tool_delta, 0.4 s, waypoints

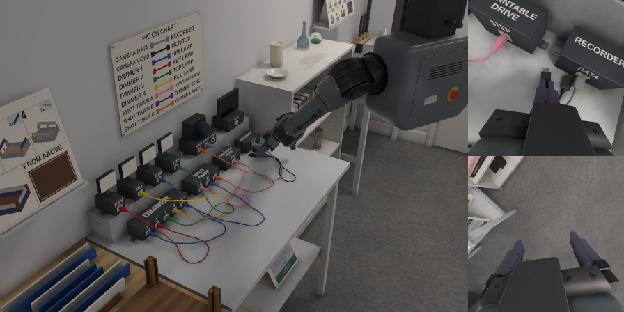R 807 950 2075, 0 100 0, 88 0 47, 94. L 109 1106 1889, -62 77 15, 23 0 97, 5. Base. Camera 1126, 0 51 86, 100 0 0

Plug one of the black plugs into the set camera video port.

R500500500 L500486499504500495530 B500500500
